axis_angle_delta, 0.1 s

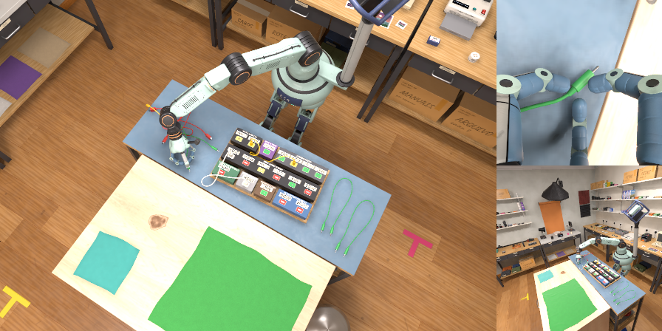R 653 -211 10, 32 47 -82, 95 -15 28, 23, tips 0 -20 133, 17 10 133, -17 10 133. Base. Camera 1095 351 1626, -34 -18 -92, -52 85 2

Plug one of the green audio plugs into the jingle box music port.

position: 0.1 0.1 -1.1; rotation: -0.18 -0.73 -0.66 0.1; gripper: 2.4; thumb: 0.0 -0.1 -0.1; index: 0.0 0.0 0.0; middle: 0.0 0.0 0.0
base: 0.0 0.0 0.0
